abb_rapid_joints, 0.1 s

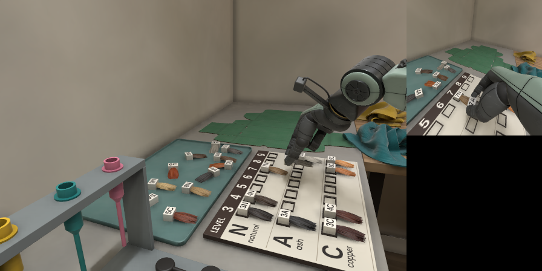R joints -16 -14 106 -20 -53 69, 521 97 876, 27 35 -90, 79 -61 0, 11, tips 19 35 149, 21 77 151, 8 54 76, -14 51 67. Torso joints 788. Base. Camera -6 514 1149, 89 -32 -32, -35 -94 -3
MoveAbsJ [-16.1,-13.6,106.0,-20.4,-52.7,69.4], vmax, fine, tool0;
g_MoveTo 10.7;
Set_thumb [19.4,35.4,148.9];
Set_index [20.9,76.6,150.5];
Set_middle [8.5,53.9,76.1];
Set_ring [-13.6,51.1,67.2];
Set_torso [787.6];
Set_base [0.0,0.0,0.0];

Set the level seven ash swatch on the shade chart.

MoveAbsJ [-14.2,-13.6,104.1,-24.0,-52.5,74.3], vmax, fine, tool0;
g_MoveTo 0.0;
Set_thumb [21.5,52.3,144.1];
Set_index [23.5,58.9,145.3];
Set_middle [8.5,53.4,76.3];
Set_ring [-13.6,50.9,67.7];
